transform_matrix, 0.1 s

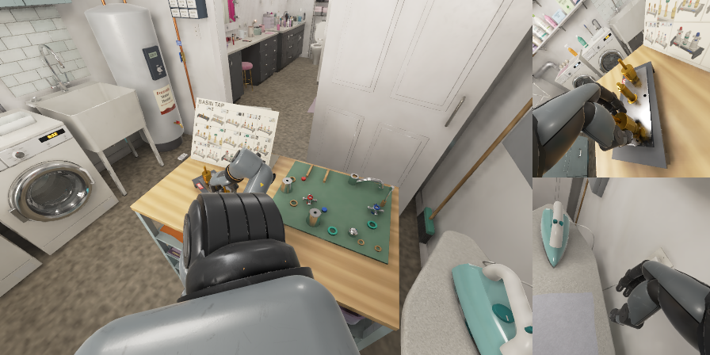R 527 -238 1109, 0 0 -100, 98 18 0, 34, tips 17 21 123, 26 72 125, 6 72 125, -15 72 121. L 48 644 970, 0 1 -100, 81 -58 0, 33, tips 17 -23 123, 26 -71 125, 6 -73 124, -13 -40 66. Base. Head 77 43. Camera 69 81 1550, 17 72 -68, 97 -23 0
right matrix: -0.180 0.984 0.000 0.527 0.984 0.180 -0.004 -0.238 -0.003 -0.001 -1.000 1.109; gripper: 0.034; thumb: 0.017 0.021 0.123; index: 0.026 0.072 0.125; middle: 0.006 0.072 0.125; ring: -0.015 0.072 0.121
left matrix: 0.581 0.814 0.005 0.048 0.814 -0.581 0.005 0.644 0.007 0.001 -1.000 0.970; gripper: 0.033; thumb: 0.017 -0.023 0.123; index: 0.026 -0.071 0.125; middle: 0.006 -0.073 0.124; ring: -0.013 -0.040 0.066
base: 0.000 0.000 0.000
head: 1.339 0.743

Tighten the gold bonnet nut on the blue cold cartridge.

right matrix: -0.180 0.984 0.000 0.527 0.984 0.180 -0.003 -0.238 -0.003 -0.001 -1.000 1.109; gripper: 0.035; thumb: 0.017 0.021 0.124; index: 0.026 0.073 0.125; middle: 0.006 0.072 0.124
left matrix: 0.669 0.743 0.005 0.048 0.743 -0.669 0.005 0.643 0.007 0.001 -1.000 0.970; gripper: 0.015; thumb: 0.018 -0.033 0.121; index: 0.025 -0.064 0.124; middle: 0.006 -0.066 0.122; ring: -0.013 -0.040 0.063
